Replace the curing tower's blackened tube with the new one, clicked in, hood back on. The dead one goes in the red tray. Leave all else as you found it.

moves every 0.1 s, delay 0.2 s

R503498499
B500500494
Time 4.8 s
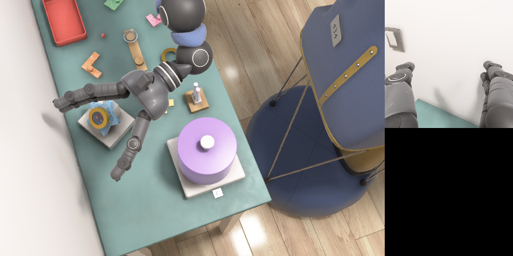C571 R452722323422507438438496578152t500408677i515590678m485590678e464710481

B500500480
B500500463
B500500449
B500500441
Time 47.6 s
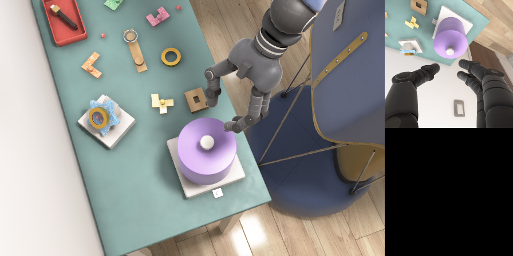C571 R518728339460585465567501425041t500468677i515531678m485531678e510625462

hold
hold
hold
hold
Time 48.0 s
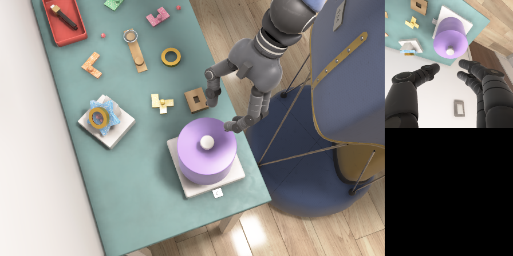C571 R518728339460585465567501425041t500468677i515531678m485531678e510625462

done
